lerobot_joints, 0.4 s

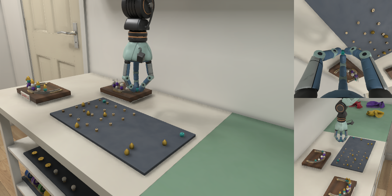R joints -3 39 89 -1 44 -105, 544 33 95, 1 0 -100, -32 95 0, 9, tips 0 -13 146, 11 6 146, -11 6 145. Torso joints 286. Base. Camera 57 -414 303, 72 60 -35, 65 -76 4
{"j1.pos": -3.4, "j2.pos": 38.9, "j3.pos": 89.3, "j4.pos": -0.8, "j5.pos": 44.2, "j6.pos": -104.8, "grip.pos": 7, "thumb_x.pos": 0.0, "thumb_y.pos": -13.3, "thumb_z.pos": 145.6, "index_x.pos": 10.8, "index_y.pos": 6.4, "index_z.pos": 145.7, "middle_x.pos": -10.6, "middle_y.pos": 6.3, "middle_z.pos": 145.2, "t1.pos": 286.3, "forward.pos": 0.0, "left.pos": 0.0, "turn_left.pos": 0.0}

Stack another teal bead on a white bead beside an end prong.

{"j1.pos": -12.9, "j2.pos": 45.2, "j3.pos": 74.6, "j4.pos": -1.8, "j5.pos": 52.8, "j6.pos": -104.3, "grip.pos": 0, "thumb_x.pos": 0.0, "thumb_y.pos": -11.7, "thumb_z.pos": 145.0, "index_x.pos": 8.2, "index_y.pos": 5.3, "index_z.pos": 144.6, "middle_x.pos": -8.5, "middle_y.pos": 5.1, "middle_z.pos": 144.1, "t1.pos": 286.3, "forward.pos": -0.1, "left.pos": 0.2, "turn_left.pos": 0.0}
